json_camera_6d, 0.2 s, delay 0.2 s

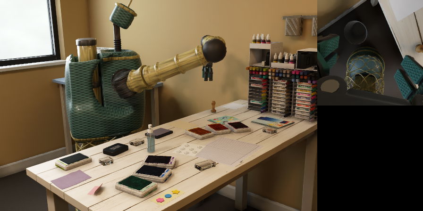R 307 -166 2198, 2 97 24, -3 24 -97, 112. Base. Camera 542, -3 -97 -24
{"arm": {"position": [0.307, -0.166, 2.198], "rotation": [0.999, -0.013, -0.037, -0.033, 0.240, -0.970], "gripper": 0.112}, "base": [0.000, 0.000, 0.000]}

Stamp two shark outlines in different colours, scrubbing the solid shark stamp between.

{"arm": {"position": [0.306, -0.167, 2.200], "rotation": [0.999, -0.014, -0.037, -0.032, 0.237, -0.971], "gripper": 0.112}, "base": [0.009, 0.000, -0.014]}
